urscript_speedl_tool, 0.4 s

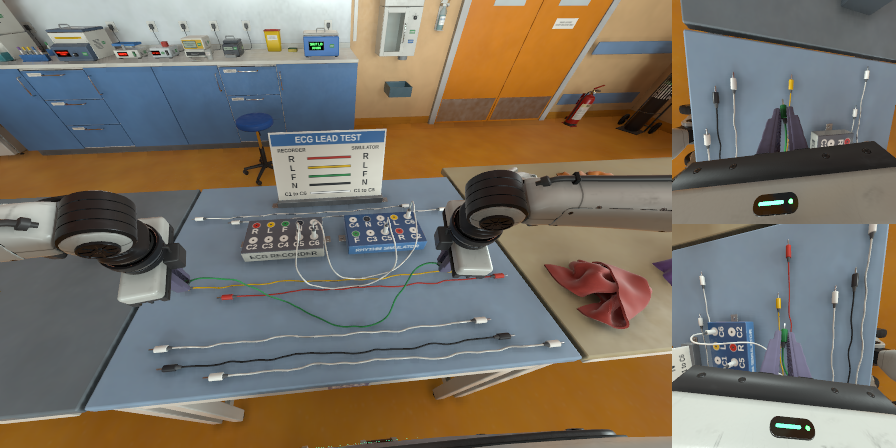R 247 428 291, 18 94 27, -8 29 -95, 12. L -326 426 242, -23 94 25, -26 -31 92, 11. Base. Head -4 46. Camera 538, 0 72 70, 100 0 0

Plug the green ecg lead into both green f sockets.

speedl(in_tool([-0.110, -0.036, -0.071, 0.18, -0.55, 0.37]), a=5) # right
rq_move(255) # right
speedl(in_tool([-0.126, 0.036, -0.075, -0.19, -0.54, -0.39]), a=5) # left
rq_move(254) # left
set_base([0.000, 0.000, 0.000])
set_head([0.00, 0.00])
